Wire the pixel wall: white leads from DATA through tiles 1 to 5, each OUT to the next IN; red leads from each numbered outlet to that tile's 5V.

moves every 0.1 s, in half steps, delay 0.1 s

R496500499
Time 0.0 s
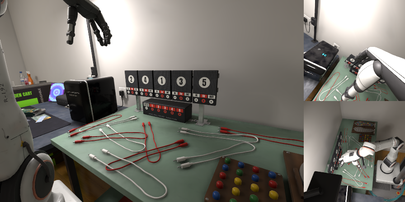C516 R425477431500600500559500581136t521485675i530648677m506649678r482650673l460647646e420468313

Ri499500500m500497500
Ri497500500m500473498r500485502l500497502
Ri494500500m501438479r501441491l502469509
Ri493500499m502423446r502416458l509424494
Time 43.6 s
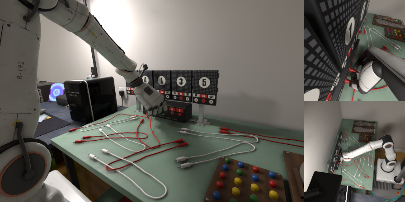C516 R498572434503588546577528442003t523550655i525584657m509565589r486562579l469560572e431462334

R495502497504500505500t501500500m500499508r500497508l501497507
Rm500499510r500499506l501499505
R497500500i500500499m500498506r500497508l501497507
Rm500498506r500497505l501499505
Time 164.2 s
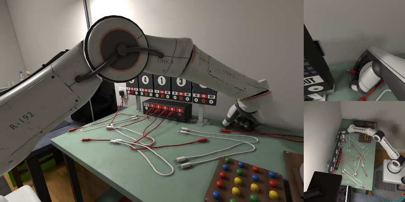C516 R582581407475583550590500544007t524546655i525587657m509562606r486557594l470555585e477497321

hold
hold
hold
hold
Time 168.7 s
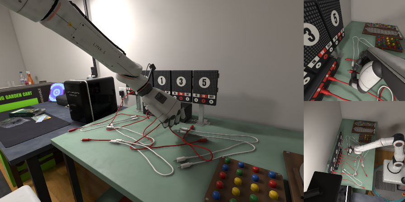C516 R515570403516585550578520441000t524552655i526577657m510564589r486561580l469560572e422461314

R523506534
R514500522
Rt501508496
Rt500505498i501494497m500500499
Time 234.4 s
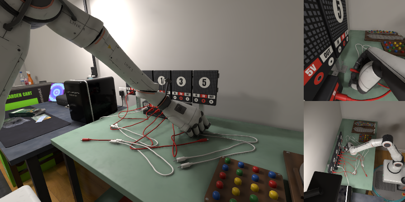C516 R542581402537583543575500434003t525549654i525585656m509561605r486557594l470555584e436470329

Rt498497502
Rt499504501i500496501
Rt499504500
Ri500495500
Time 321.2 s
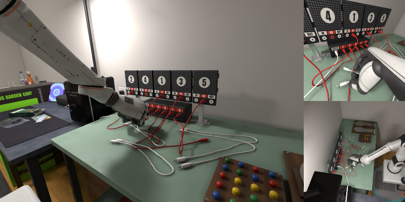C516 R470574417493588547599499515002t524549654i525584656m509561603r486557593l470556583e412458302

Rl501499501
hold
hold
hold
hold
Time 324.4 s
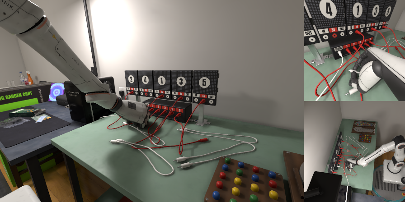C516 R473581426495585553600500509000t525552654i526580656m509562604r486557593l470556584e416460315

Rm500500495r500500496l501501496
Rm500500495r499500496l501501496
Rr499500496
Rm500500496r500501496l500501497
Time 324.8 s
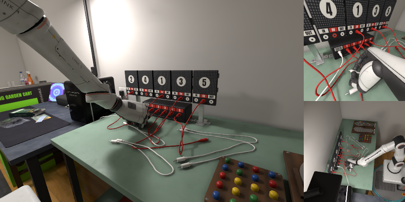C516 R473581426495585553600500509000t526553654i526579656m509561597r486557587l470557578e416460315

Rm500500496r500501496l500501497
R498506499
R499504494m500500496r499501496l500501497
R500500490
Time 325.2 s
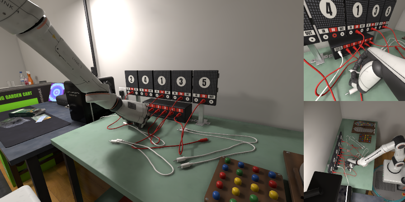C516 R473581426495585553600500509000t526553654i526579656m509561593r486558583l470558575e416460315

R500496480m500501497r500502498l500501498
R499488474m500502498r500502499
R497474476t500505498i501496498r500502499l500501499
R498460479t500504499i501496499m500502499r499502499
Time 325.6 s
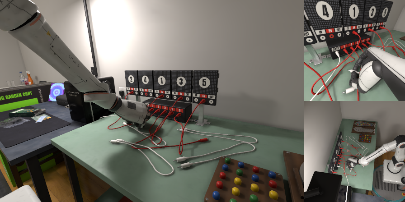C516 R473580423495585553600500509000t525553654i526579656m509563590r486559580l469559573e415459311

R496442485t500503499i500497499m500501500
R494426488t500504499i500496499m500500501r500501500l501499501
R491418491t501505498i501495498l501499500
R491418496500502500500t501506497i501494497
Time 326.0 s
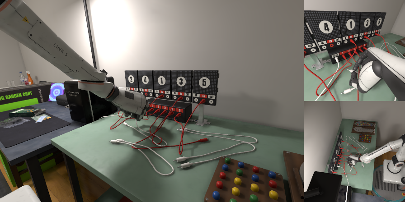C516 R473565418495584553600500509000t524553655i526579657m509564589r486561580l469559573e411457300

R488418503500506503500t501507497
R480422518501512506500t501508496i502493496m500500499r499500499
R470432538502524514500i502492496
R462450556503536520500l500501500
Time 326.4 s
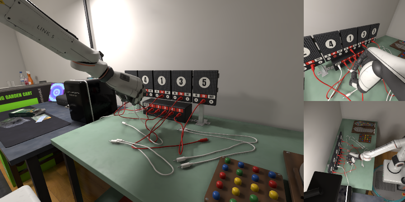C516 R470547420497583555600502501000t525553654i527579657m509564589r486561580l469559572e407457291

R457472570502544521500
R454490575501550523500
R455510573498552523500
R460526572496550522500
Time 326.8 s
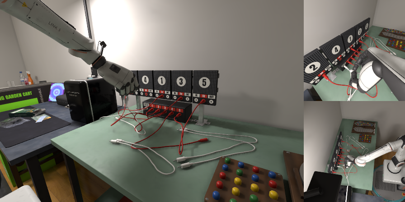C516 R462541434504583556593518467000t525553654i527579657m509564589r485561579l468560572e410458305

R475538573497542518500
R493540569499530512500
R515534562498516506500
R526526553500506503500
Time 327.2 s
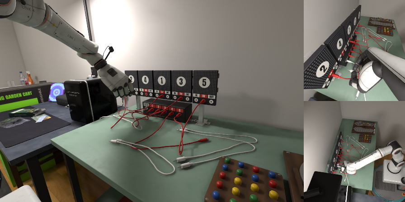C516 R459547447510584553578526444000t525553654i527579657m509564589r485561579l468560572e411465330

R524518539
R514510522
R506504509
hold
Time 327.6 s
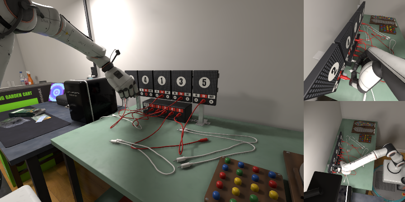C516 R464551456510585552576527441000t525553654i527579657m509564589r485561579l468560572e414470340

R497500500t501505498i500495497
Rt501503499i500497498
Rm500500501r500500501l501499501
Rm500500502
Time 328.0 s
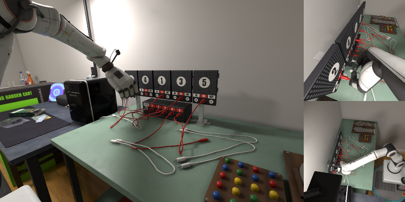C516 R464551456510585552577527442000t525553655i526579657m509564589r485561579l468560572e414470340

hold
R499500502498500499500
R500498503493500500500
R503498507487498501500
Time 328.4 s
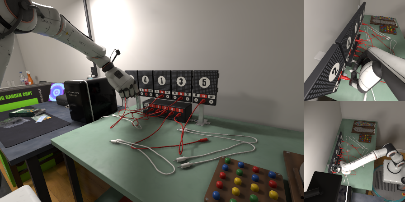C516 R464551456510585552577527442000t525553655i526579657m509564591r485561580l469559573e414470340

R506498509486496502500
R504498508486498502500r500500501l501500501
hold
R498500503t500504498i500496498
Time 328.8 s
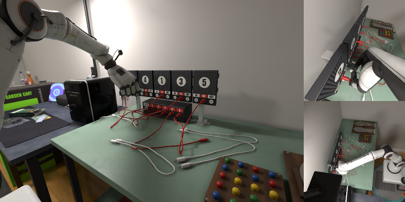C516 R465550457508590543577521440000t525553655i526579657m509564591r485561581l469559574e415474345

Rr500500499l501500500
hold
hold
R499502502
R501502506500500497500
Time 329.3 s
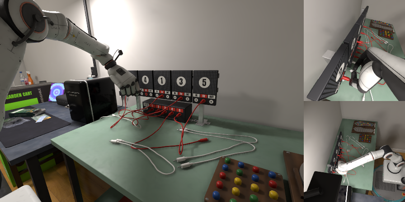C516 R465550457508590543577521440000t524553655i526579657m509564591r486561581l469559574e415475346

R503502507
R501502506
R499500504
R499496504
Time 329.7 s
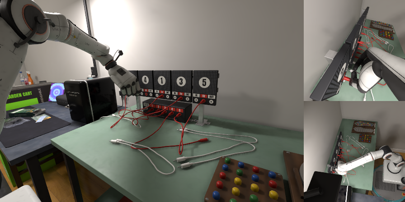C516 R466551458509590543578520440000t524553655i526579657m509564591r486561581l469559574e415476347

R498496503
R498498503
hold
R499504502
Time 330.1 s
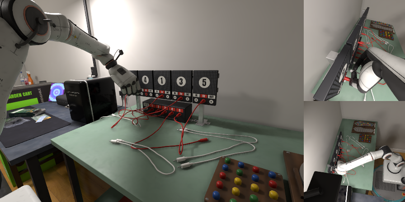C516 R467550459509590543577520440000t524553655i526579657m509564591r486561581l469559574e415476348

hold
R500504503
Ri501496498
Rt501505498i501495497
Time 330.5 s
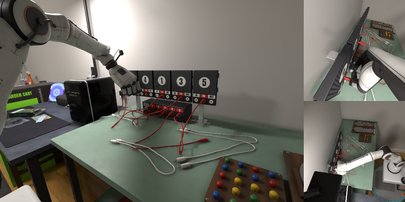C516 R467550459509590543577520440000t524553654i526579657m509564591r486561581l469559574e416476348

Rt501503499i501496498
hold
hold
hold
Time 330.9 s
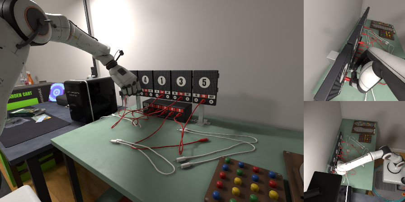C516 R467551459509590543577520440000t524553655i526579657m509564591r486561581l469559574e416476348

hold
R497498500
hold
hold
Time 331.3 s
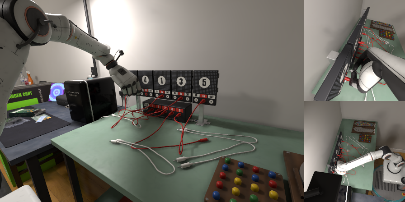C516 R467551459509590543577520440000t524553655i526579657m509564591r486561581l469559574e416476348

hold
hold
hold
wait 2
R497500500505500503500
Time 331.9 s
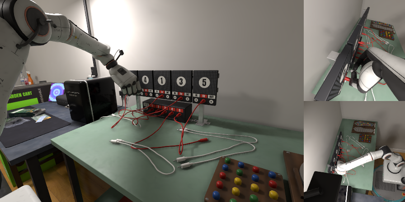C516 R467550459509590543577520440000t525553655i526579657m509564591r486561581l469559574e416476348

R497500500507500507500
R498502499t501504498
R498504499500500503500
hold
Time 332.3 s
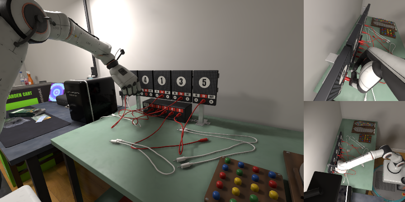C516 R467550459506589546577525441000t525553655i526579657m509564591r486561581l469559574e416475347

R500498500
R499496502
hold
R496498502
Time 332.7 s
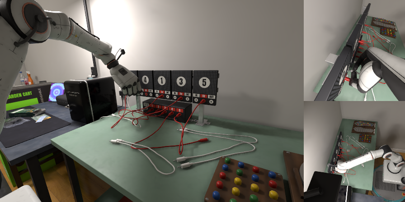C516 R467550459506589545577525441000t525553655i526579657m509564591r486561581l469559574e416475347

R496500502
R496502502
R499506502
hold
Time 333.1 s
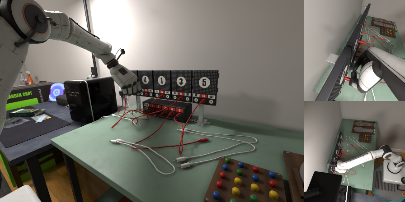C516 R467550460506589545576525441000t525553655i526579657m509564591r486561581l469559574e416475347

hold
R500500500
hold
R499498502
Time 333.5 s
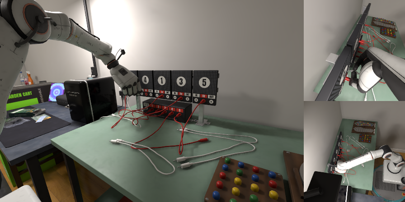C516 R467551460506589545577525441000t525553655i526579657m509564591r486561581l469559574e416475347

hold
hold
hold
hold
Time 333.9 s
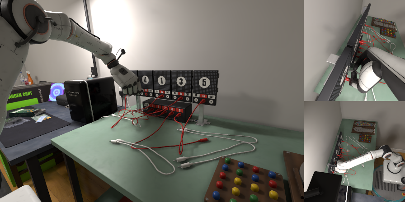C516 R467550460506589545577525441000t525553655i526579657m509564591r486561581l469559574e416475347

Rm500500501
hold
R497502500
hold
R497504500
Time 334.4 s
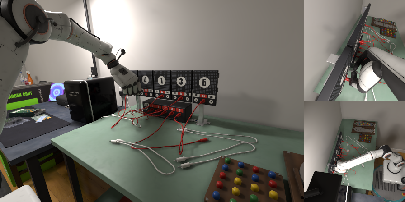C516 R467550460506589545577525441000t525553655i526579657m509564592r486561581l469559574e416475347

R497504500
R497504500
R497504500
hold
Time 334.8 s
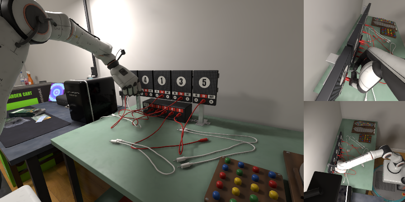C516 R467551460506589545577525441000t525553655i526579657m509564592r486561581l469559574e416476347

R499502502
hold
R499502502
hold
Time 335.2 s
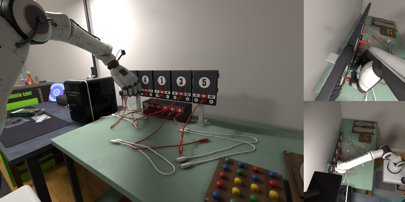C516 R467551460506589545577525441000t525553655i526579657m509564592r486561581l469559574e416476347

hold
hold
hold
hold
hold
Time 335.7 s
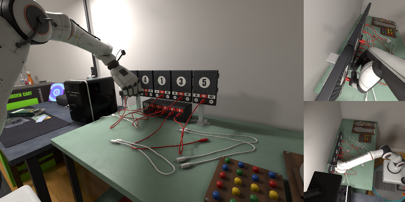C516 R467551460506589545577525441000t525553655i526579657m509564592r486561581l469559574e417476347

hold
Ri501495497r500500501
R499500502t501507497i501492496
R499496502t501508497m500500499r500500499
R499494502m500500498l500500499
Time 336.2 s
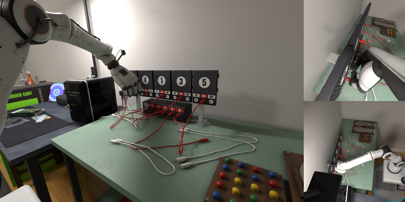C516 R467551460506589545577525441000t525553655i526579657m509564592r486560581l469559574e417476347

R497492500t501509496i502491495r500501498
R497494500t501510495i502489494l500501499
R497496500t501508496i502491495m500500499
hold
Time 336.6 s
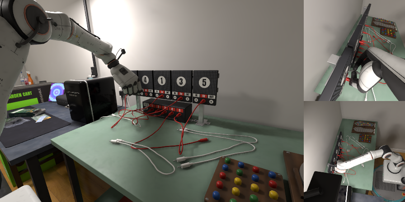C516 R468550460506589545577525441000t525553655i526579657m509564590r486561580l469559573e417476347

R499502502i502490495
R500506500t501510495i502489494
R500508500t502512494i503487493
R497508500t502511494i502488493r499500499
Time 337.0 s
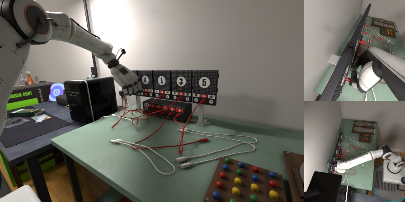C516 R468550460506589545577525441000t524553655i526579657m509564589r486561580l469560572e417476347

Rt502512494i502487493
Rt502514493i502486492
R497500500t502510495i502490494m500501499l501500499
R497498500t501509496i501491495
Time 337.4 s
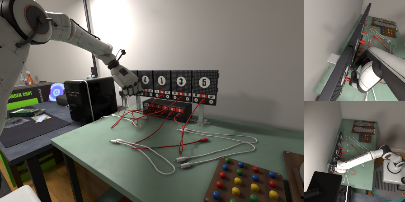C516 R468551460506589546577525441000t525553655i526579657m509564589r485561579l468560572e417476347

R498494503t501510495i500489494
R499494502i501490494
Rt502509496i502491495
R499502502t502511495i502489494m500500501
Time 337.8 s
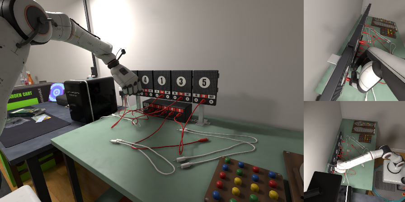C516 R468550460506589545577525441000t524553655i526579657m509565588r485561579l469560572e417476347

Rt502512494i503488493
Rt502514493i503486492
Rt502516492i503484491l500500501
R497500500t503518491i503483489
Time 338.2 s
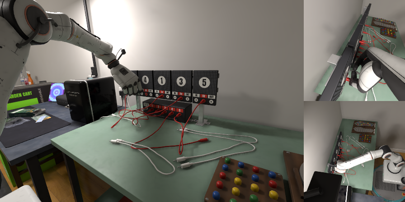C516 R468550460506589545576525441000t525553655i527579657m509565589r485561579l469560572e417476348

hold
Rt502514493i503486492l501500500
Rt502509495i502490494m500500499r500501499l501500499
R499502502t502510495
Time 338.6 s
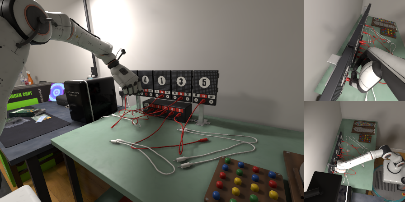C516 R468550460506589546577525441000t524553655i526579657m509565589r485561579l468560572e417476347

Rl501500500
R500500503t502511495i502489494
Rt503513493i503487492m500500501
Rt503515492i503485491
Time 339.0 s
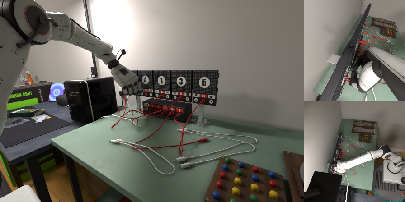C516 R468550460506589545577525441000t524553655i526579657m509565588r485562579l468560572e417476348

Rt503518491i504483489
Rt503520490i504481488
Rt504522488i505479486
hold
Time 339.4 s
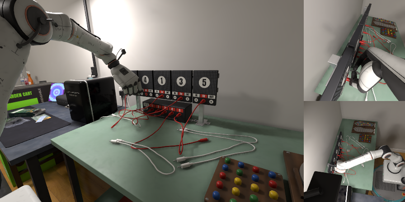C516 R468550460506589545577525441000t524553655i526579657m509565589r485562579l468560572e417476348

R499500504
hold
hold
R501500506
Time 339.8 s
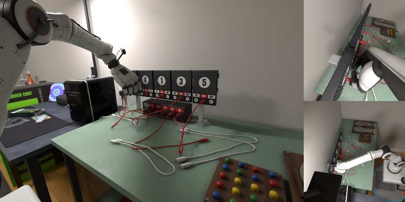C516 R468550461506589545576525441000t524553655i526579657m509565589r485562579l468560572e417476348

hold
R501498506
hold
hold
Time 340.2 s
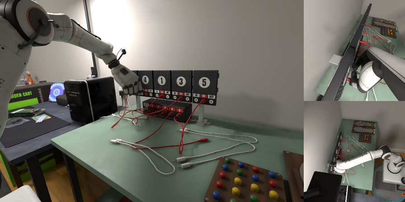C516 R468550461506589545576525441000t524554655i526579657m509565589r485562579l468560572e417477348

R500498503
hold
R501498506
hold
R501498506
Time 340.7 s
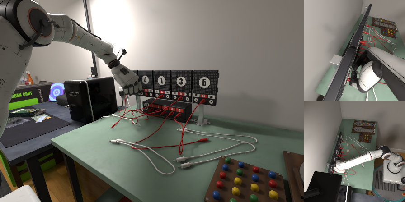C516 R468550461506589545576525441000t524554655i526579657m509565589r485562579l468560572e417477349

R503498507
hold
R503496507
hold
hold
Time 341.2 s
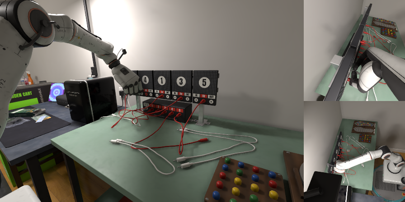C516 R468550462506589545576525441000t524554655i526579657m509565589r485562579l468560572e417477349

hold
hold
hold
hold
